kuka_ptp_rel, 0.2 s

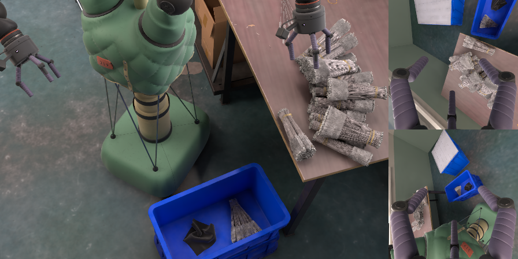R joints -5 4 27 112 56 34 87, 461 6 1083, 20 74 -64, 79 -51 -34, 102. L joints 97 -26 20 109 35 40 60, 70 651 1153, 29 40 -87, 5 -91 -40, 102. Torso joints 250. Camera 921 752 2050, -46 -26 -85, -49 87 0

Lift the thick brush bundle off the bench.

L: PTP_REL {A1 -2.47, A2 1.09, A3 -0.65, A4 -0.85, A5 -7.27, A6 -0.15, A7 0.32}
